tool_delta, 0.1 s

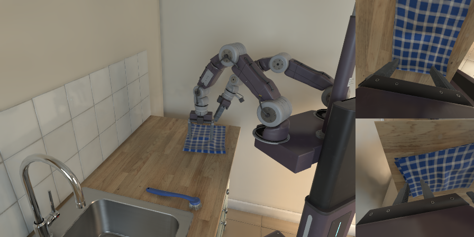R 222 662 1409, -39 92 6, -13 1 -99, 36. L 113 676 1198, 0 100 1, 98 0 -21, 100. Camera 744, -1 43 90, 100 1 0

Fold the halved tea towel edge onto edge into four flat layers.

R464515528501487503497 L466490521500499494500
